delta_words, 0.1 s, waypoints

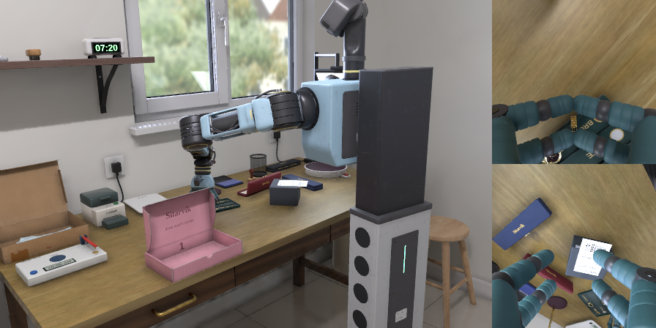R 278 343 1715, -21 97 7, 1 8 -100, 39, tips 19 -28 131, 19 27 131, -19 28 131, -19 -28 131. L -176 558 1527, -3 98 -20, -99 0 17, 0, tips 19 6 109, 19 -7 109, -19 -7 109, -19 7 109. Base. Camera 584, -1 25 97, 100 3 0

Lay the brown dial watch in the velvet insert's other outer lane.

R right 0 tipnear 1 open 1t500501500i500500500m500500500r500500500 L left 8 up 2 away 3 tipnear 2 cw 12 open 1t500498499i500503499m500503498r500498498 B500500500
